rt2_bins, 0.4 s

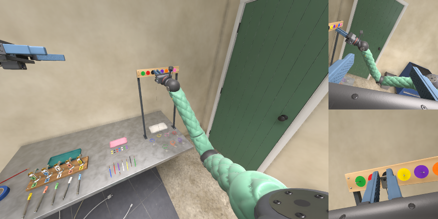R 936 -313 677, 94 20 28, 21 -98 0, 14. L 645 139 819, -2 -100 -7, -98 0 22, 110. Camera 142 -42 845, 79 -33 -51, -39 -92 0

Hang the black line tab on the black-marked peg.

0 131 128 128 128 128 128 233 128 128 128 128 128 128 0
